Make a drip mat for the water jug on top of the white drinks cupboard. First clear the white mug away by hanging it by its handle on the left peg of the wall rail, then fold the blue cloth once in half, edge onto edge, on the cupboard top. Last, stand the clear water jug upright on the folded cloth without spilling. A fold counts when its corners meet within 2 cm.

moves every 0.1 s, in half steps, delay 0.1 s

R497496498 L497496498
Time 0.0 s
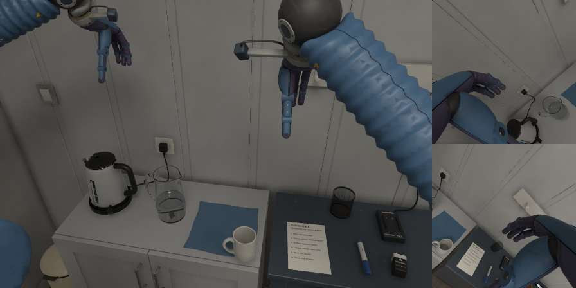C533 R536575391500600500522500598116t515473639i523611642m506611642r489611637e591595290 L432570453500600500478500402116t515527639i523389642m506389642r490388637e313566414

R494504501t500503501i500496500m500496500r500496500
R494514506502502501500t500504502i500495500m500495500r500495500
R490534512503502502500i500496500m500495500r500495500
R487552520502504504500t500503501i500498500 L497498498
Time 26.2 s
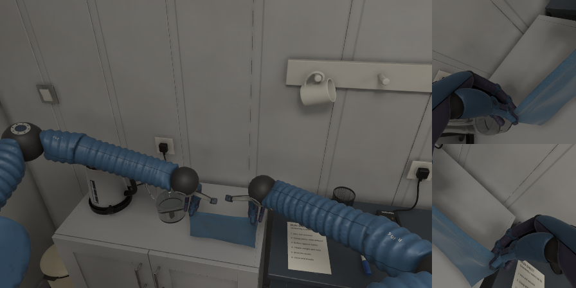C533 R526703445491600497519504598000t514532644i524544643m507545642r490542638e594621322 L473703456484599499482496402000t514466644i523453642m506454643r490458638e355617443

R498484492
L498494496
R498496499t503533494
hold
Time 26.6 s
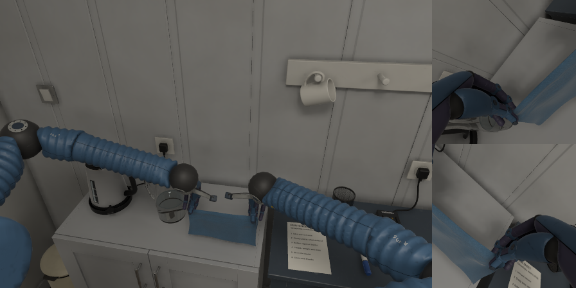C533 R527701444491600497519504598000t514532644i524544643m507545642r490542638e594620321 L473701455484599499482496402000t514466644i523453642m506454643r490458638e356616442

hold
hold
hold
hold
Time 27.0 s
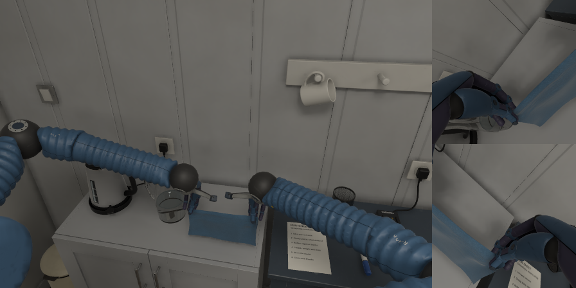C533 R527701444491600497519505598000t514532644i524544643m507545642r490542638e594620321 L473701455484599499482496402000t514466644i523453642m506454643r490458638e356616442

hold
hold
hold
hold
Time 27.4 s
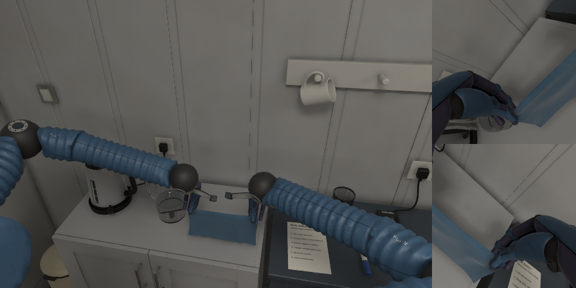C533 R527701444491600497519505598000t514532644i524544643m507545642r490542638e594620321 L473701455484599499482496402000t514466644i523453642m506454643r490458638e356616442

hold
R500502504 L498502503
R501508513 L500508512
R504516527 L503518528500502500500
R507522540 L504524541
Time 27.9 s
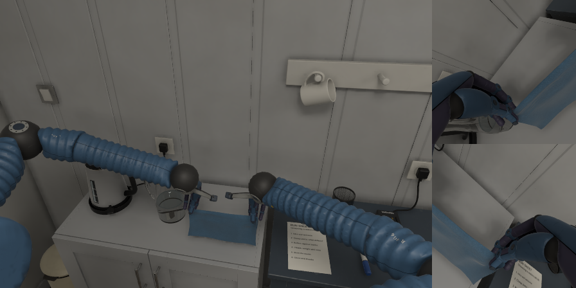C533 R527702446491600497519505598000t514532644i524544643m507545642r490542638e594621322 L473702457484599499482496402000t514466644i523453642m506454643r490458638e356617442

R509526553 L509528553
R509526560e480498556 L509526560
R511526564 L511526564
R511526564 L511530564
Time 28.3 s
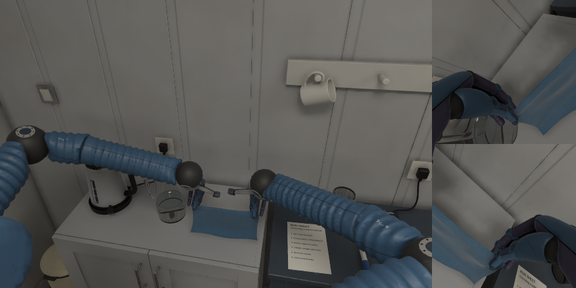C533 R530709459491600497519505598000t514532644i524544643m507545642r490542638e590621335 L476709471484599498481495402000t514466644i523453642m506454643r490458638e358623443

R512530563 L511530564
R511534560 L510534561
R510536554 L508536558
R508534550 L509538553
